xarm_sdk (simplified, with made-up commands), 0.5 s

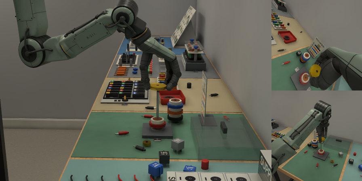R 497 -105 167, -4 -1 -100, 97 25 -4, 46, tips 19 24 149, 27 89 150, 5 90 150, -16 84 146. Camera 320 -1326 515, 8 95 -29, 100 -9 0
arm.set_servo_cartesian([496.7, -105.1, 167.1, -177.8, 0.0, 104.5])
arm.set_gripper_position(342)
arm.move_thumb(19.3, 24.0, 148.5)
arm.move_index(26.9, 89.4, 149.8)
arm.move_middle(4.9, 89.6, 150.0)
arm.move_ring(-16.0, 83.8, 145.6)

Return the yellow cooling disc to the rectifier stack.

arm.set_servo_cartesian([498.8, -105.2, 149.5, -176.1, 0.1, 104.4])
arm.set_gripper_position(234)
arm.move_thumb(19.9, 42.9, 144.6)
arm.move_index(26.5, 77.8, 147.7)
arm.move_middle(5.8, 82.4, 148.1)
